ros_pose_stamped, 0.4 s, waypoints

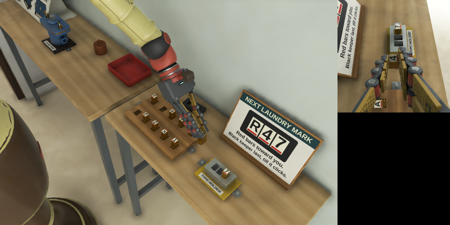R 661 -276 129, 17 -67 -72, -97 -25 0, 17. Camera 330 -718 801, 31 60 -74, 89 -46 0
pose: {position: {x: 0.6612, y: -0.2756, z: 0.1285}, orientation: {x: 0.733, y: -0.570, z: 0.294, w: 0.226}}
gripper: {position: 0.0170}

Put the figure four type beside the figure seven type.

pose: {position: {x: 0.6700, y: -0.3638, z: 0.1132}, orientation: {x: 0.730, y: -0.575, z: 0.294, w: 0.224}}
gripper: {position: 0.0092}
